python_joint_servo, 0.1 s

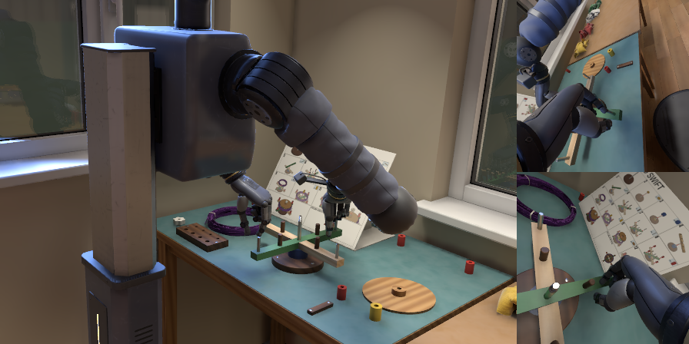R joints 42 24 -70 94 34 -53 21, 502 13 80, 1 1 -100, 70 71 2, 9, tips 15 29 124, 15 63 125, 6 43 74, -10 40 66, -21 40 59. L joints 1 38 -52 138 19 -68 6, 266 49 119, 2 1 -100, -52 85 0, 6, tips 16 -31 125, 16 -61 125, 6 -43 74, -10 -40 66, -21 -39 59. Torso joints 778. Base. Camera -588 -953 658, 63 73 -28, 76 -64 4
right.servo_j([0.727, 0.416, -1.225, 1.636, 0.590, -0.929, 0.367])
right.gripper.move(0.009)
right.move_thumb(0.015, 0.029, 0.124)
right.move_index(0.015, 0.063, 0.125)
right.move_middle(0.006, 0.043, 0.074)
right.move_ring(-0.010, 0.040, 0.066)
right.move_little(-0.021, 0.040, 0.059)
left.servo_j([0.014, 0.668, -0.908, 2.411, 0.328, -1.195, 0.111])
left.gripper.move(0.006)
left.move_thumb(0.016, -0.031, 0.125)
left.move_index(0.016, -0.061, 0.125)
left.move_middle(0.006, -0.043, 0.074)
left.move_ring(-0.010, -0.040, 0.066)
left.move_little(-0.021, -0.039, 0.059)
torso.move(0.778)
base.move(0.000, 0.000, 0.000)

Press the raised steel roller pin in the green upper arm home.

right.servo_j([0.720, 0.411, -1.230, 1.611, 0.592, -0.916, 0.358])
right.gripper.move(0.010)
right.move_index(0.015, 0.064, 0.125)
right.move_middle(0.006, 0.044, 0.074)
right.move_little(-0.022, 0.040, 0.059)
left.servo_j([0.011, 0.671, -0.911, 2.384, 0.330, -1.171, 0.103])
left.move_index(0.015, -0.062, 0.125)
left.move_ring(-0.010, -0.040, 0.065)
left.move_little(-0.021, -0.039, 0.060)
